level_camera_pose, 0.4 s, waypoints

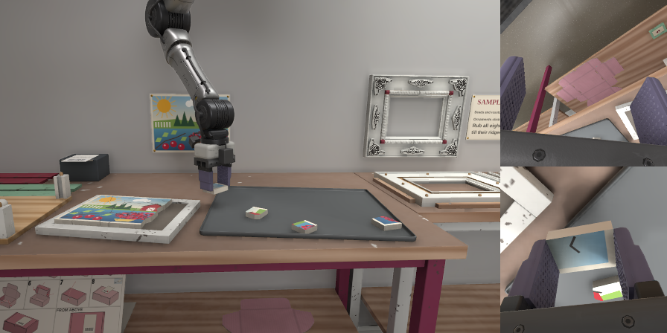R -86 225 827, 0 100 0, 64 0 77, 50. L -257 16 270, 0 100 0, -70 0 71, 94. Base. Camera 292, 0 21 98, 100 -1 0
R479556457500600500564500577050 L436504317500600500430500571094 B500500500

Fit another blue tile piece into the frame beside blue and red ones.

R459557448500600500525500597048
